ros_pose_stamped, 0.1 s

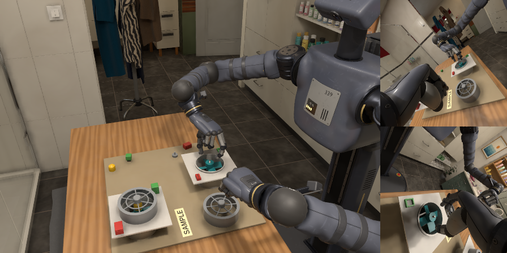R 461 -85 123, 14 23 -96, -56 82 12, 48, tips 12 14 124, 24 77 125, 6 78 126, -10 41 59, -22 41 53. L 509 172 178, 4 -45 -89, -7 89 -46, 0, tips 21 -44 80, 18 -46 124, 6 -44 74, -10 -40 66, -22 -39 60. Base. Camera 837 703 757, -31 -79 -52, -93 37 -2
right_pose: {position: {x: 0.4606, y: -0.0854, z: 0.1229}, orientation: {x: -0.284, y: 0.949, z: 0.093, w: 0.100}}
right_gripper: {position: 0.0485}
right_thumb: {thumb_x: 0.0124, thumb_y: 0.0143, thumb_z: 0.1243}
right_index: {index_x: 0.0242, index_y: 0.0774, index_z: 0.1251}
right_middle: {middle_x: 0.0056, middle_y: 0.0781, middle_z: 0.1256}
right_ring: {ring_x: -0.0098, ring_y: 0.0406, ring_z: 0.0591}
right_little: {little_x: -0.0218, little_y: 0.0406, little_z: 0.0532}
left_pose: {position: {x: 0.5086, y: 0.1722, z: 0.1779}, orientation: {x: -0.038, y: 0.971, z: -0.234, w: 0.012}}
left_gripper: {position: 0.0000}
left_thumb: {thumb_x: 0.0210, thumb_y: -0.0441, thumb_z: 0.0802}
left_index: {index_x: 0.0176, index_y: -0.0456, index_z: 0.1237}
left_middle: {middle_x: 0.0060, middle_y: -0.0438, middle_z: 0.0743}
left_ring: {ring_x: -0.0099, ring_y: -0.0401, ring_z: 0.0663}
left_little: {little_x: -0.0223, little_y: -0.0385, little_z: 0.0596}
base: {forward: 0.0000, left: 0.0000, turn_left: 0.000}

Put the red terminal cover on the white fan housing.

right_pose: {position: {x: 0.4599, y: -0.0857, z: 0.1245}, orientation: {x: -0.084, y: 0.987, z: 0.110, w: 0.076}}
right_gripper: {position: 0.0563}
right_thumb: {thumb_x: 0.0146, thumb_y: 0.0115, thumb_z: 0.1243}
right_index: {index_x: 0.0241, index_y: 0.0816, index_z: 0.1249}
right_middle: {middle_x: 0.0066, middle_y: 0.0821, middle_z: 0.1256}
right_ring: {ring_x: -0.0099, ring_y: 0.0408, ring_z: 0.0607}
right_little: {little_x: -0.0212, little_y: 0.0390, little_z: 0.0563}
left_pose: {position: {x: 0.5085, y: 0.1716, z: 0.1783}, orientation: {x: -0.038, y: 0.971, z: -0.234, w: 0.012}}
left_thumb: {thumb_x: 0.0210, thumb_y: -0.0446, thumb_z: 0.0802}
left_index: {index_x: 0.0170, index_y: -0.0469, index_z: 0.1243}
left_middle: {middle_x: 0.0059, middle_y: -0.0434, middle_z: 0.0748}
left_ring: {ring_x: -0.0102, ring_y: -0.0404, ring_z: 0.0657}
left_little: {little_x: -0.0223, little_y: -0.0385, little_z: 0.0595}
base: {forward: -0.0001, left: 0.0000, turn_left: 0.000}
